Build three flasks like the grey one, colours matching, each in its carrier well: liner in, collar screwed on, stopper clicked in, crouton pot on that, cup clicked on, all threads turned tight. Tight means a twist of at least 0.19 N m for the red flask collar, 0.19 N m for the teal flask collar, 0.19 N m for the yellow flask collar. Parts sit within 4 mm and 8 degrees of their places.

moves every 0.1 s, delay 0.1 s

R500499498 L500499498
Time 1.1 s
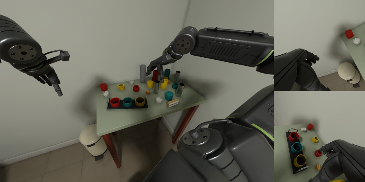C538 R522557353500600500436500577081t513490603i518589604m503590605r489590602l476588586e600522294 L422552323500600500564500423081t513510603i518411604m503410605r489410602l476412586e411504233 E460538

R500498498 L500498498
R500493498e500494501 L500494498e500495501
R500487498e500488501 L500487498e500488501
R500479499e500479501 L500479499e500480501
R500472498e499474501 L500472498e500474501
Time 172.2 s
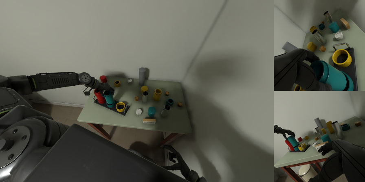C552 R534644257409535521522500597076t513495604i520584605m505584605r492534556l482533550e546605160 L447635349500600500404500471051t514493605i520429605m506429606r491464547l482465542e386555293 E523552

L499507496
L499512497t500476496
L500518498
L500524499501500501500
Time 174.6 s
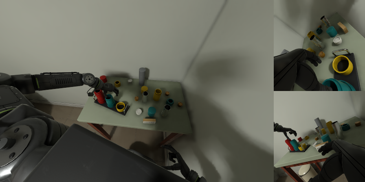C552 R534644257409535521522500597076t513495604i520584605m505584605r492534556l482533550e546605160 L457632346500600503402501480059t513496605i520425605m506425605r491466555l482467550e388554296 E523552

L574495485499517500500t500503500i500499500r500500501
L575496484499517500500r500500501l500500501
L575497483499516500500
L575497483499516500500
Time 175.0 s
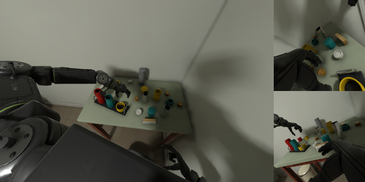C552 R534644257409535521522500597076t513495604i520584605m505584605r492534556l482533550e546605160 L476630342500600502400500494055t513494605i520426605m506426605r492466555l483467550e398554309 E523552

L575497483499516499500
L575497483500517499500
L574497483500517499500
L574497483500517499500
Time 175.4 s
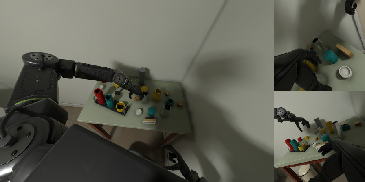C552 R534644257409535521522500597076t513495604i520584605m505584605r492534556l482533550e546605160 L501629337500600501401500514057t513496605i520426605m506426605r492466555l482467550e414554323 E523552

L574497483500516500500e568507524
L574497482499516500500e573505520
L574496483500516500500
L574498483500517499500
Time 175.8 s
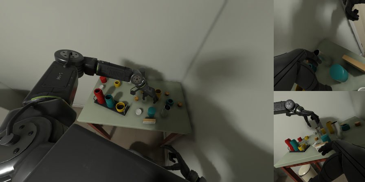C552 R534644257409535521522500597076t513495604i520584605m505584605r492534556l482533550e546605160 L520629333500600501404500529057t513496605i520426605m506426605r492466555l482467550e435557331 E523552

L571502484500516499500
L564508485500515499500
L548515488500511500500
L531519492e536519493
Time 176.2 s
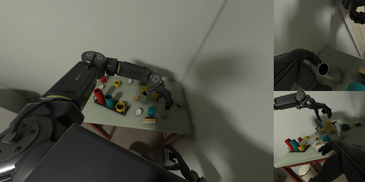C552 R534644257409534521522500597076t513495604i520584605m505584605r492534556l482533550e545605160 L545629328500600500412500547057t513496605i520426605m506426605r492466555l482467550e456561333 E523552

L515517495e520512495
L505510498500501499500e510506498
L501504499
hold
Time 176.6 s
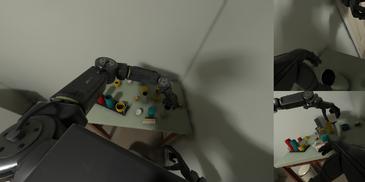C552 R534644257408534521522500597076t513495604i520584605m505584605r492534556l482533550e545605160 L553634325499600500414500552057t513496605i520426605m506426605r492466555l482467550e465566331 E523552

hold
hold
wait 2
L498500500
L497500500
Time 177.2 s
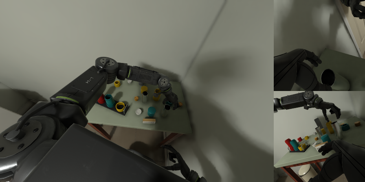C552 R534644257408534521522500597076t513495604i520584605m505584605r492534556l482533550e545605160 L553634326500600500414500552057t513496605i520426605m506426605r492466555l482467550e466565331 E523552

hold
hold
L498499499
hold
hold
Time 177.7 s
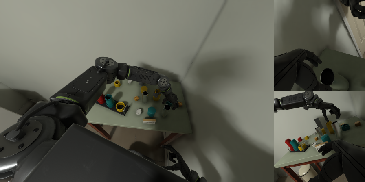C552 R534644257408534521522500597076t513495604i520584605m505584605r492534556l482533550e545605160 L552634326500600500414500552057t513496605i520426605m506426605r492466555l482467550e465565331 E523552

hold
L500507500
L500514500t500498500i500503500m500503500
L500520500t500495500i500505500m500505500
L499520499i500505500
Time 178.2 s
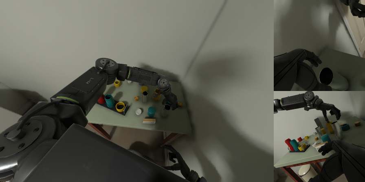C552 R534644257408534521522500597076t513495604i520584605m505584605r492534556l482533550e545605160 L553637326500600500414500552055t513495605i520427605m506427605r492466555l482467550e465566331 E523552

L499515499t500496500i500505500m500505500
L499509499501501500500t500496500i500505500m500505500
Lt500496500i500505500m500505500
Lt500496500i500505500m500505500
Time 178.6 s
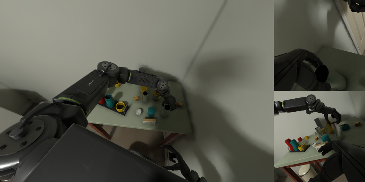C552 R534644257408534521522500597076t513495604i520584605m505584605r492534556l482533550e545605160 L552641326500600500415500552043t513489605i520434605m506433605r492466555l482467550e466570330 E523552

Lt500496500i500505500m500505500
Lt500501500i500501500m499500500
Lt500494499i500502499m500502499l500500499
Lt501487498i499504499m500504499r500500497l500500498
Lt501484497i499506499m500507498
Li499507499l501500498
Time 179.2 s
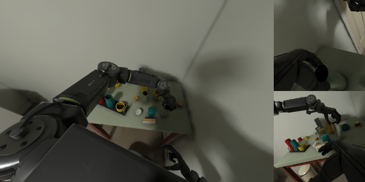C552 R534644257408534521522500597076t513495604i520584605m505584605r492534556l482533550e545605160 L553642326500600500415500553039t513487604i520436605m505436605r492466555l482467549e466570330 E523552

L499497499t501485498i499509499m500509498r500500498l501500498
L498488499r500500498
L495476500500499500500r500500498l500500498
L487460502500497500500m500507498r500500498l500500498e481472508
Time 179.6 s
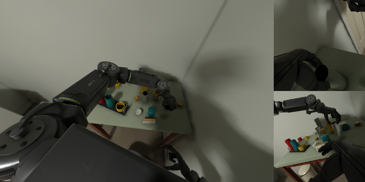C552 R534644257408534521522500597076t513495604i520584605m505584605r492534556l482533550e545605160 L552641326500600500415500553037t513487604i520437605m505437605r492466552l483467547e466570330 E523552

L476450504500495500500e470463510
L461448507500491500500t501484497r500500498l500499498
L449453509499489500500
L438463511499486500500
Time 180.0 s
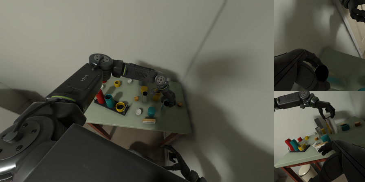C552 R534644257408534521522500597076t513495604i520584605m505584605r492534556l482533550e545605160 L548630327500600501413500550037t513487605i520437605m505437605r492466550l482467545e458561332 E523552

L432472513499485500500r500499499l500499499e428474494
L428479514499484500500
L427484514499484500500
L426487513499483500500
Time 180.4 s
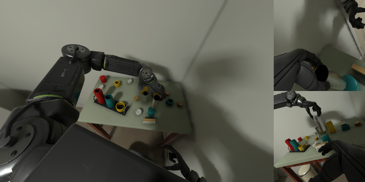C552 R534644257408534521522500597076t513495604i520584605m505584605r492534556l482533550e546605160 L528618331501600500406500535037t513487604i520437605m505437605r492466548l482465543e438552332 E523552

L426489513500483501500r500499499
L425489514500483501500e432495464
L426490514500483501500e435497459
L426490514500483501500e440497455
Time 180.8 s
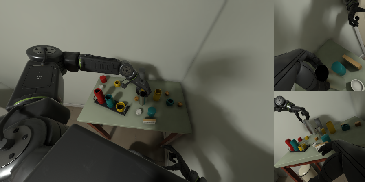C552 R534644257408534521522500597076t513495604i520584605m505584605r492534556l482533550e546605160 L506615336501600500402501518037t513487604i520437605m505437605r492465547l482465543e416550323 E523552

L426490514500483501500
L426490514499483501500
L426489513499483500500
L426489514500483500500
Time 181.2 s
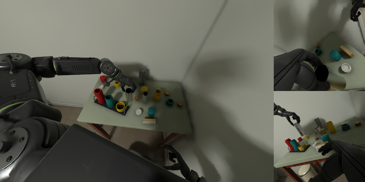C552 R534644257408534521522500597076t513495604i520584605m505584605r492534556l482533550e546605160 L484612340500600500400500501037t513487604i520437605m505437605r492465547l482465543e398550310 E523552

L426490514500483501500
L427493514500484501500
L431496513500485501500
L444501510500488501500
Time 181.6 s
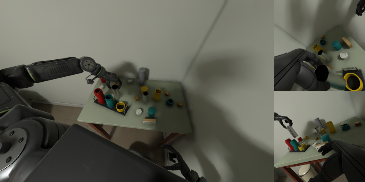C552 R534644257409535521522500597076t513495604i520584605m505584605r492534556l482533550e546605160 L463609345501600500401501483037t513487604i520437605m505437605r492465547l482465543e386552294 E523552

L459504507500491501500
L476505504500494501500
hold
hold
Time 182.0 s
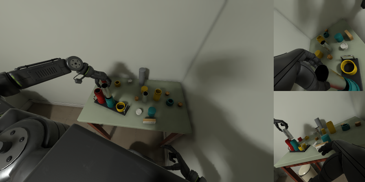C552 R534644257409535521522500597076t513495604i520584605m505584605r492534556l482533550e546605160 L448610348501600500404501472037t513487604i520437605m505437605r492465547l482465543e382554285 E523552

hold
hold
hold
hold
L502499499
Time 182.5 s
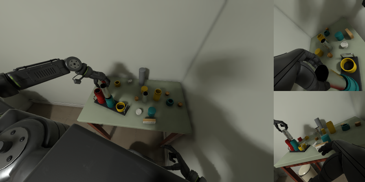C552 R534644257409535521522500597076t513495604i520584605m505584605r492534556l482533550e546605160 L446610348500600500404500471037t513487604i520437605m505437605r492465547l482465543e382554284 E523552

L503499499
hold
hold
hold
hold
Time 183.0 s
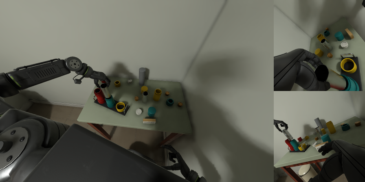C552 R534644257409535521522500597076t513495604i520584605m505584605r492534556l482533550e546605160 L447610348500600500404500471037t513487604i520437605m505437605r492465547l482465543e382554285 E523552

L502503499499500500500
L502506498
L502510498
L502511499499500500500
L501512499
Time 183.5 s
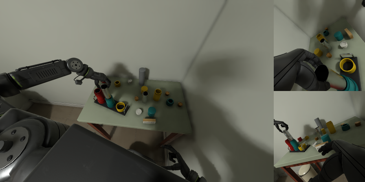C552 R534644257409535521522500597076t513495604i520584605m505584605r492534556l482533550e546605160 L447612348500600499404500471037t513487604i520437605m505437605r492465547l482465543e382554285 E523552

L501511499
L501508499
hold
hold
